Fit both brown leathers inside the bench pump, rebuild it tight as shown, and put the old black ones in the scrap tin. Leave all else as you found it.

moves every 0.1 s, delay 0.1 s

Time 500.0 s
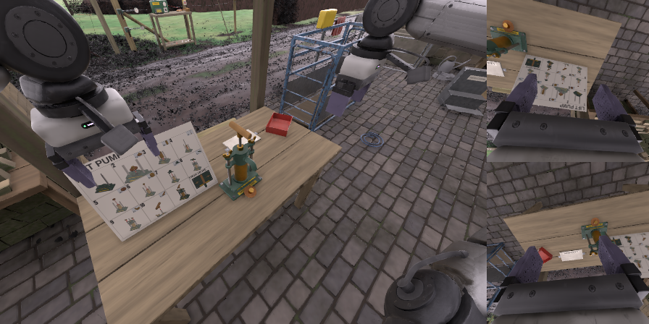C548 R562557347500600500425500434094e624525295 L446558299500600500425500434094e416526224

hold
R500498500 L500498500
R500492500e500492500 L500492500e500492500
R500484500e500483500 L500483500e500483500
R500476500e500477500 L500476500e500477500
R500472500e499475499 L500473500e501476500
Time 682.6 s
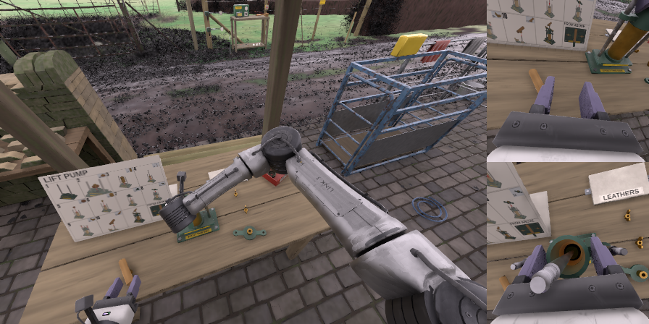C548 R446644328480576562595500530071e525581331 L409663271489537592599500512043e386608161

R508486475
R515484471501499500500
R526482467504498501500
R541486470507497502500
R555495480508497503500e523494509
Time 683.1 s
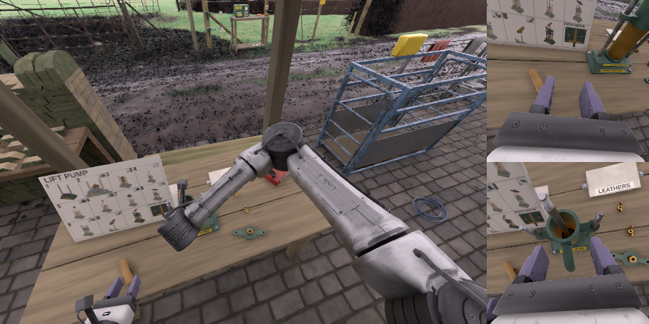C548 R455635312478574564595500533071e527577332 L409662271489537592599500512043e386608161

R563507491508497503500e533503511
R564518497508497503500e535511510
R560529499508497503500e533521507
R556536499508497503500
R551541500508497503500
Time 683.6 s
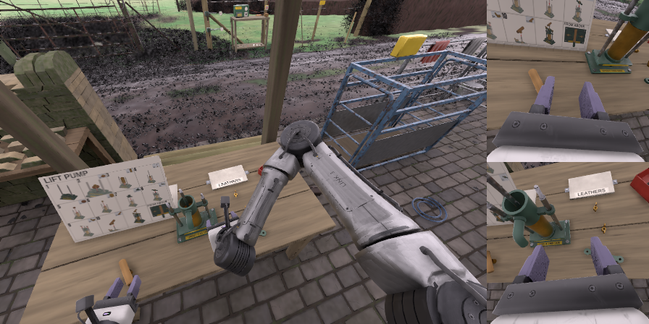C548 R486643308470562572592501538071e544584337 L409663271489537592599500512043e386608161

R547546501508497503500e540547498
R540550504507498503500e552558492
R531552509507498503500e558556487
R518544512506497503500e547542485
R507530512505498502500e530527488
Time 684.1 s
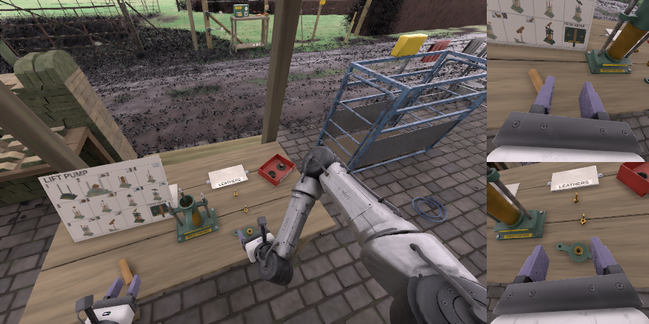C548 R505665310464551578591500542071e563605334 L409663271489538592599500512043e386608161

R499515508e514514493
R498506504
R499501501
hold
hold
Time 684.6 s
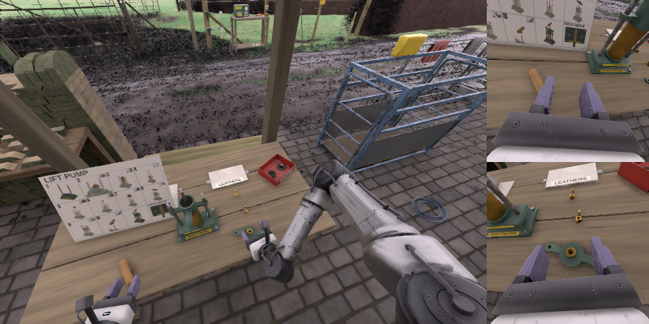C548 R507674313462547579590500543071e572612330 L409663271489537592599500512043e386608161

R496508505500499500469e504506497
R494517510e506511494
R494523513e502511494
R494522513
R494517510
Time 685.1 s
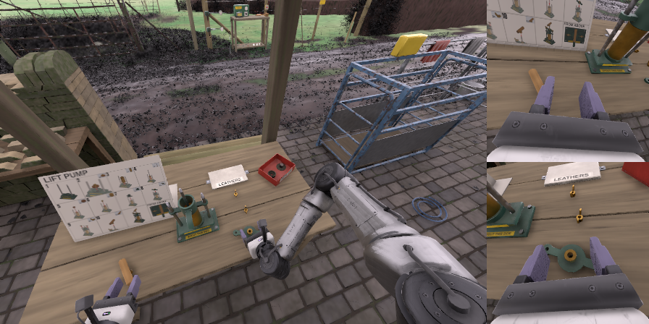C548 R505679317461547579590500544064e573615329 L409663271489537592599500512043e386608161

R496512507
R498506503
R500502501
hold
hold
hold
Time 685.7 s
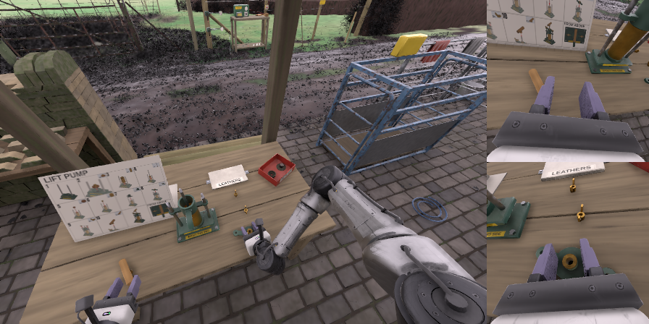C548 R503685320461547579590500544040e571617328 L409663271489537592599500512043e386608161

hold
R500501499
hold
hold
hold
R500500500500500500460
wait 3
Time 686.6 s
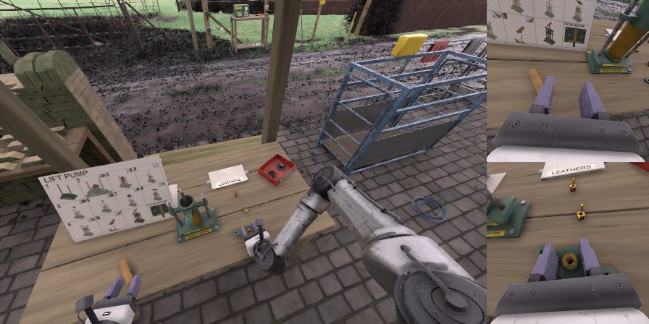C548 R503685320461547579590500544038e571617328 L409663271489537592599500512043e386608161

hold
hold
hold
hold
R500494500
R500484500
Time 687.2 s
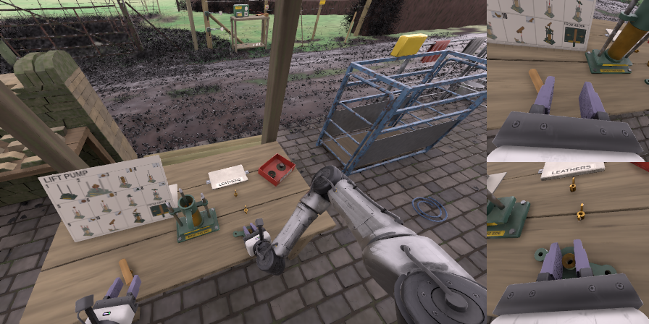C548 R503685320461547579590500544022e571617328 L409663271489537592599500512043e386608161

R497469500500499500500
R491456499500497500500
R482446497501495500500e498475511
R474442496501494500500e490473512
R467440494500493501500e483472511
